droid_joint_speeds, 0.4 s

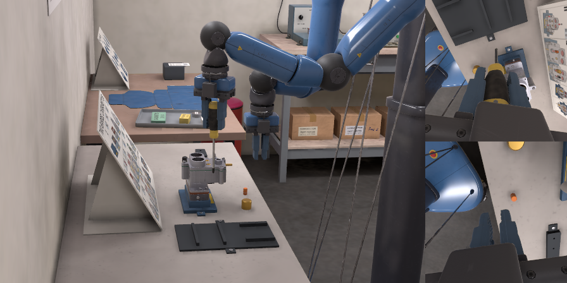R joints -25 -2 106 0 -103 -46, 387 -72 132, 0 0 -100, 94 -33 0, 14. L joints -18 36 78 0 -114 60, 601 49 281, 0 0 -100, 67 -74 0, 29. Torso joints 840. Base. Camera 1352 1521 746, -43 -85 -30, -89 45 2

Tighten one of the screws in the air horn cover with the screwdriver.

[-0.01, 0.00, 0.00, -0.01, -0.01, 0.01, 0.85, -0.27, 0.28, -0.43, 0.01, 0.18, 2.17, 1.00, 0.000, 0.000, 0.000, 0.000]
